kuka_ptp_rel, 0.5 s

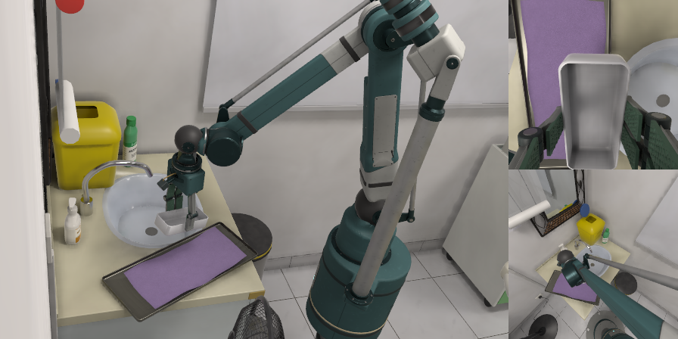R joints -30 15 138 -3 91 142, 570 291 176, 0 -5 -100, 93 -37 2, 74. Torso joints 189. Camera -75 1513 1338, 28 -78 -56, -88 -44 17

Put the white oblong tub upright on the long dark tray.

PTP_REL {A1 -6.54, A2 9.43, A3 9.93, A4 -5.08, A5 8.41, A6 3.68}
GRIP(64.0)
